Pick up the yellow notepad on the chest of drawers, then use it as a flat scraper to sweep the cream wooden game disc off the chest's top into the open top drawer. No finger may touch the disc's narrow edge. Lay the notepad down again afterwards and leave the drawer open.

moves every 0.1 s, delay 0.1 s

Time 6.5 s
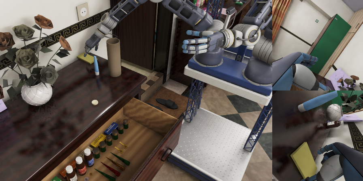C540 R433677545467591526438500422051t513496604i513583605m505537562r492534555e527586540 L544589422404505528528508596081t513510603i518411604m503411605r489410602e647545475

R498514492
R499515494
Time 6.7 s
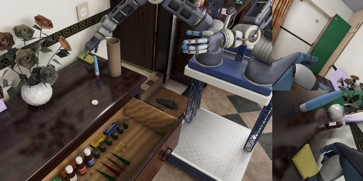C540 R433680543467591526438500421051t513496604i513583605m505537562r492534555e526588540 L544589422404505528528508596081t513510603i518411604m503411605r489410602e647545475

R500514498
R500510500
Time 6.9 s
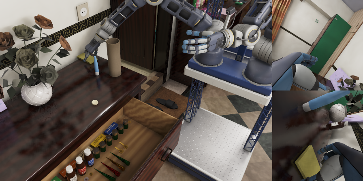C540 R432684542467591526438500421051t513496604i513583605m505537562r492534555e525590540 L544589422404505528528508596081t513510603i518411604m503411605r489410602e647545475

R501505500
hold
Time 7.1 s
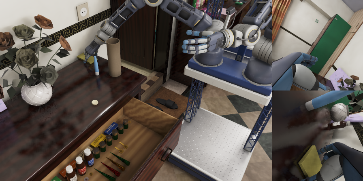C540 R432686542467591526438500421051t513496604i513583605m505537562r492534555e524591541 L544589422404505528528508596081t513510603i518411604m503411605r489410602e647545475

hold
hold
Rt500513500i500486500
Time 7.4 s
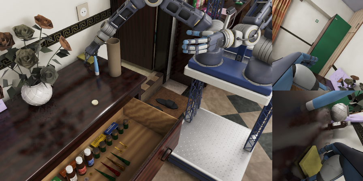C540 R432686542467591526438500421051t513496604i513583605m505537562r492534555e524592541 L544589422404505528528508596081t513510603i518411604m503411605r489410602e647545475

hold
Rt500513500i500487500
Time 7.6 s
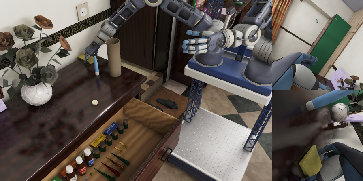C540 R432686542467591526438500421042t513502605i513576605m505537562r492534555e524592541 L544589422404505528528508596081t513510603i518411604m503411605r489410602e647545475

Rt500502500i500497500
Rt500510500i500489500m500500498r500500498
Rt501518499i501482499m500500497
R502495500500499500500t502521499i502480499r500500497
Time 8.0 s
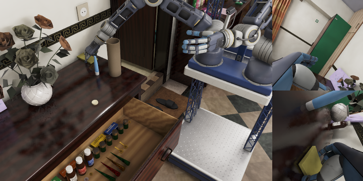C540 R432686542467591526438500421038t512504604i512572605m505537561r492534554e524592541 L544589422404505528528508596081t513510603i518411604m503411605r489410602e647545475

R502487498t501523498i502478498m500500497
R504476493501498499500i502478497r500500498
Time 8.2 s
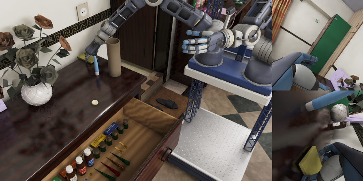C540 R433685542467591526439500421037t513505605i513572605m505537559r492534553e524591541 L544589422404505528528508596081t513510603i518411604m503411605r489410602e647545475

R506467487502496497500m500500497r500500498
R508459480503495496500r500500498 L502499500
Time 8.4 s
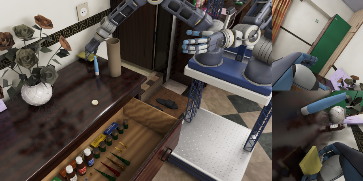C540 R433679540468591526441502420036t513505605i513572605m505537558r492534552e525588539 L544589422404505528528508596081t513510603i518411604m503411605r489410602e647545475

R509455475503493495500
R509454472504492495500m500500498r500501498
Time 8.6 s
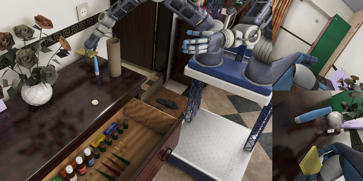C540 R435670535470591527444506417037t512505605i513572605m505537556r492534550e528583533 L544589422404505528528508596081t513510603i518411604m503411605r489410602e647545475

R509455469504492495500
R510458464504492494500
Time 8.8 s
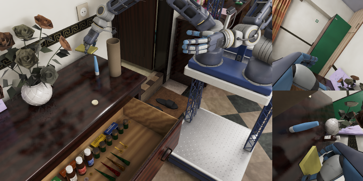C540 R437660528471592528450510414037t512505605i513571605m505537555r492534549e531578526 L544589422404505528528508596081t513510603i518411604m503411605r489410602e647545475

R510464461505491494500m500501498r500501498e511489469
R511473457505491496500e510491471
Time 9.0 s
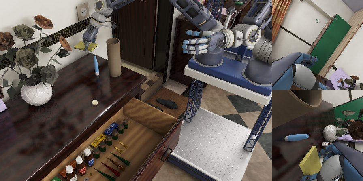C540 R439652520474592529456515411037t512505605i513571605m505537555r492535549e534574520 L544589422404505528528508596081t513510603i518411604m503411605r489410602e647545475

R512486455504492497500e509493475
R515499455502493498500e508495478 L501499501
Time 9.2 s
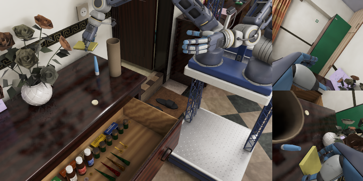C540 R441647510474592531463520409037t512505605i513571605m505538553r491535547e536572514 L544589422404505528528508596081t513510603i518411604m503411605r489410602e647545475

R518512455501494499500
R521520456500495500500
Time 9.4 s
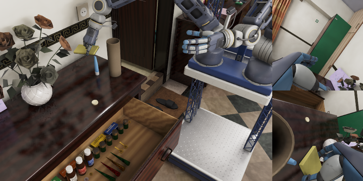C540 R445648500474592531468522408037t512505605i513571605m505538553r491535547e538571509 L544589422404505528528508596081t513510603i518411604m503411605r489410602e647544475

R523525458499495501500
R524528460499496501500
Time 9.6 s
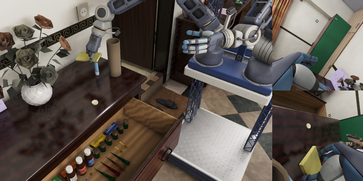C540 R449653490473592529471521407037t512505605i513571605m505538553r491535547e540570505 L544589422404505528528508596081t513510603i518411604m503411605r489410602e647544475

R526530463499497501500
R527529465499497501500
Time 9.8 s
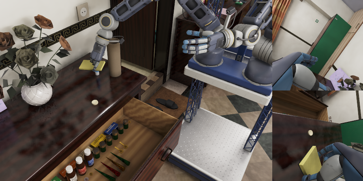C540 R454660481471592528474521406037t512505605i513571605m505538553r491535547e541569502 L544589422404505528528508596081t513510603i518411604m503411605r489410602e647544475

R527526467499496501500
R524523471498497501500
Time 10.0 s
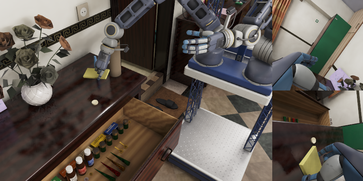C540 R460666474470592527476520405037t512505605i513571605m505538553r491535547e542569501 L544589422404505528528508596081t513510603i518411604m503411605r489410602e647544475

R521519476498498501500
R518514481499498501500
